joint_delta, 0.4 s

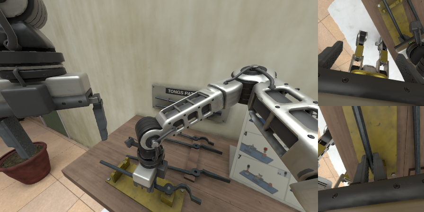R joints 110 30 -113 124 -82 70 42, 324 -83 882, 0 0 -100, 74 -68 0, 11. L joints 127 29 -89 106 -54 99 -100, 333 74 1109, 0 0 -100, 0 -100 0, 110. Torso joints 348. Base. Camera 126 -32 1254, 85 -32 -42, -35 -94 0

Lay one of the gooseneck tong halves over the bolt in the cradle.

R496496499500493497504489 B500500500
